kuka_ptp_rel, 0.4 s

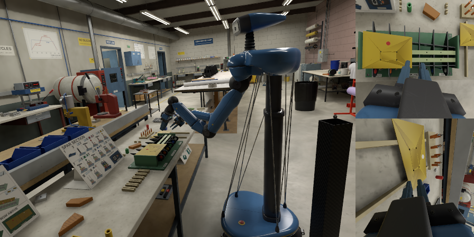R joints 10 24 74 16 -48 -110, 750 -288 851, 79 7 -61, 61 6 79, 16. L joints -7 27 108 -1 -107 2, 631 153 989, 47 -4 -88, -8 -100 0, 26. Torso joints 631. Base. Camera -33 1493 1434, 36 -90 -25, -93 -35 -9

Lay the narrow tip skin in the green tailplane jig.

R: PTP_REL {A1 4.31, A2 0.16, A3 -10.69, A4 15.01, A5 14.03, A6 -16.26}
